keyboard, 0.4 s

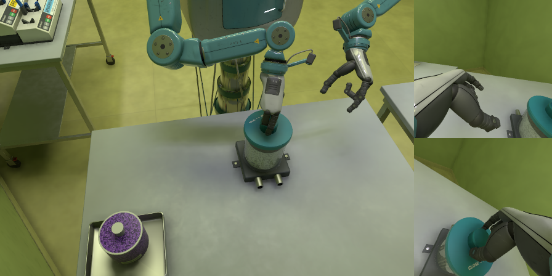R 150 623 520, 0 100 0, -25 0 -97, 29, tips 16 17 124, 16 76 126, 6 45 63. L 340 595 579, -57 71 -42, -59 0 81, 50, tips 15 -2 124, 15 -91 125, 7 -44 74. Base. Camera 810, -2 80 60, 100 3 0

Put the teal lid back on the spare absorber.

R> f1 q26 z9 thumb -1 -7 0 index -1 9 0 middle 0 -1 6
